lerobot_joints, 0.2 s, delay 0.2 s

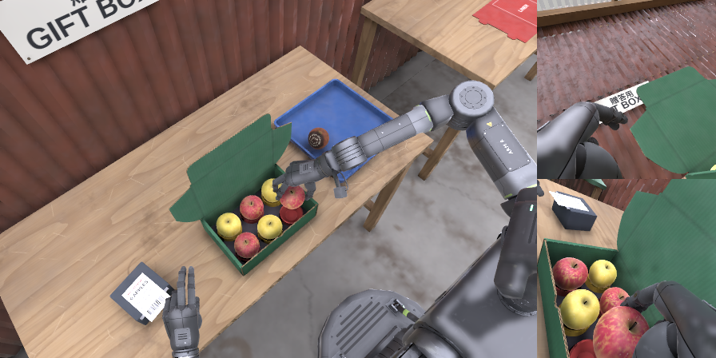R joints 107 21 -107 95 75 -36 42, 522 70 941, 4 15 -99, 69 71 14, 67, tips 15 9 125, 26 90 128, 6 90 126, -10 41 57, -22 40 52. L joints -6 52 22 90 -23 47 84, 481 439 970, 78 -51 -37, -31 21 -93, 96, tips 15 12 123, 24 -105 124, 6 -106 125, -10 -40 67, -21 -39 60. Torso joints 248. Camera 177 418 1855, 41 -31 -86, -64 -77 -2
{"right_j1.pos": 107.0, "right_j2.pos": 20.6, "right_j3.pos": -107.3, "right_j4.pos": 95.4, "right_j5.pos": 75.1, "right_j6.pos": -35.8, "right_j7.pos": 42.4, "right_grip.pos": 69, "right_thumb_x.pos": 15.3, "right_thumb_y.pos": 8.5, "right_thumb_z.pos": 124.6, "right_index_x.pos": 25.7, "right_index_y.pos": 90.1, "right_index_z.pos": 128.3, "right_middle_x.pos": 6.0, "right_middle_y.pos": 90.3, "right_middle_z.pos": 125.6, "right_ring_x.pos": -9.9, "right_ring_y.pos": 40.7, "right_ring_z.pos": 57.5, "right_little_x.pos": -21.7, "right_little_y.pos": 40.1, "right_little_z.pos": 51.8, "left_j1.pos": -6.2, "left_j2.pos": 51.6, "left_j3.pos": 21.8, "left_j4.pos": 89.8, "left_j5.pos": -23.1, "left_j6.pos": 46.8, "left_j7.pos": 84.1, "left_grip.pos": 100, "left_thumb_x.pos": 15.1, "left_thumb_y.pos": 12.3, "left_thumb_z.pos": 123.0, "left_index_x.pos": 23.9, "left_index_y.pos": -105.4, "left_index_z.pos": 124.4, "left_middle_x.pos": 5.9, "left_middle_y.pos": -106.1, "left_middle_z.pos": 125.3, "left_ring_x.pos": -9.9, "left_ring_y.pos": -40.0, "left_ring_z.pos": 66.5, "left_little_x.pos": -21.2, "left_little_y.pos": -38.9, "left_little_z.pos": 59.9, "t1.pos": 247.7}

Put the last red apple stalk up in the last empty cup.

{"right_j1.pos": 104.2, "right_j2.pos": 20.4, "right_j3.pos": -108.1, "right_j4.pos": 95.2, "right_j5.pos": 70.7, "right_j6.pos": -34.5, "right_j7.pos": 44.5, "right_grip.pos": 54, "right_thumb_x.pos": 15.6, "right_thumb_y.pos": 18.3, "right_thumb_z.pos": 124.4, "right_index_x.pos": 25.0, "right_index_y.pos": 85.8, "right_index_z.pos": 128.8, "right_middle_x.pos": 5.8, "right_middle_y.pos": 84.3, "right_middle_z.pos": 125.2, "right_ring_x.pos": -10.0, "right_ring_y.pos": 40.8, "right_ring_z.pos": 57.3, "right_little_x.pos": -21.4, "right_little_y.pos": 40.1, "right_little_z.pos": 51.6, "left_j1.pos": -6.2, "left_j2.pos": 51.7, "left_j3.pos": 21.8, "left_j4.pos": 89.8, "left_j5.pos": -23.1, "left_j6.pos": 46.8, "left_j7.pos": 84.1, "left_grip.pos": 100, "left_thumb_x.pos": 15.0, "left_thumb_y.pos": 11.9, "left_thumb_z.pos": 123.1, "left_index_x.pos": 23.1, "left_index_y.pos": -105.6, "left_index_z.pos": 124.3, "left_middle_x.pos": 6.0, "left_middle_y.pos": -106.2, "left_middle_z.pos": 125.3, "left_ring_x.pos": -10.0, "left_ring_y.pos": -40.0, "left_ring_z.pos": 66.3, "left_little_x.pos": -21.5, "left_little_y.pos": -39.4, "left_little_z.pos": 60.0, "t1.pos": 247.7}
